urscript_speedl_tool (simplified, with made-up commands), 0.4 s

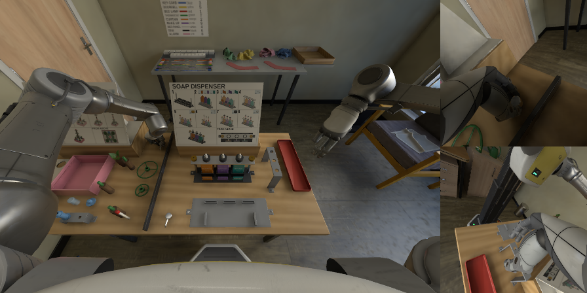R 369 412 332, 0 100 -1, -77 -1 -64, 51, tips 13 17 134, 26 84 135, 7 84 136, -11 43 71. L -354 662 573, 12 99 6, 91 -8 -42, 18, tips 16 -32 134, 26 -66 136, 7 -65 135, -11 -44 68. Base. Head 0 50. Camera 685, 0 77 64, 100 0 0

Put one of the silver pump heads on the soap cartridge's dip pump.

right: speedl(in_tool([0.000, 0.000, 0.000, 0.00, 0.00, 0.00]), a=5)
right: rq_move(129)
right: set_thumb([0.000, 0.000, 0.000])
right: set_index([0.000, 0.000, 0.000])
right: set_middle([0.000, 0.000, 0.000])
right: set_ring([0.000, 0.000, 0.000])
left: speedl(in_tool([0.002, 0.000, -0.015, 0.00, 0.00, 0.00]), a=5)
left: rq_move(247)
left: set_thumb([-0.001, 0.003, 0.000])
left: set_index([0.000, 0.000, 0.000])
left: set_middle([0.000, 0.000, 0.000])
left: set_ring([0.000, -0.003, -0.010])
set_base([0.000, 0.000, 0.000])
set_head([0.00, 0.00])
